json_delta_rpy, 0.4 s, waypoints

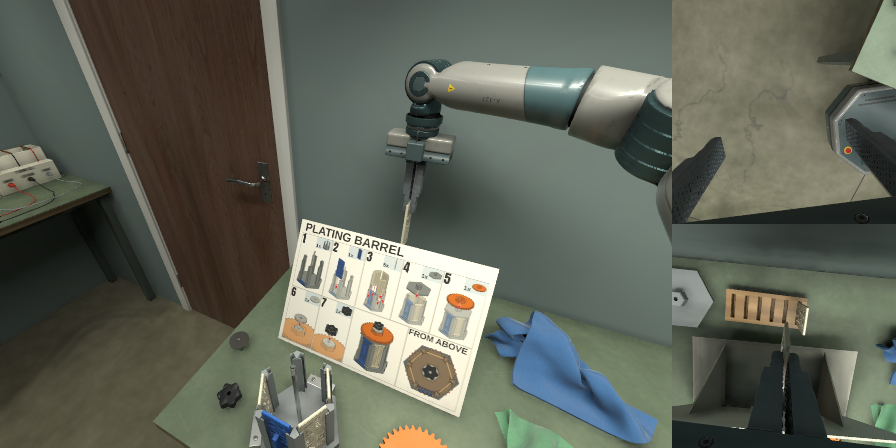R 706 -220 299, 0 0 -100, -53 -85 0, 4. L 401 521 372, 0 0 -100, 0 -100 0, 128. Base. Camera 144 -5 623, 84 -7 -54, -8 -100 0

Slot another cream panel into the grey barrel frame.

{"right": {"position": {"x": -64.6, "y": 72.0, "z": 97.6}, "rotation": {"roll": -0.1, "pitch": 0.4, "yaw": -6.6}, "grip": 0.00}, "left": {"position": {"x": 0.0, "y": -0.1, "z": 0.1}}, "base": {"forward": -0.1, "left": 0.1, "turn_left": 0.0}}
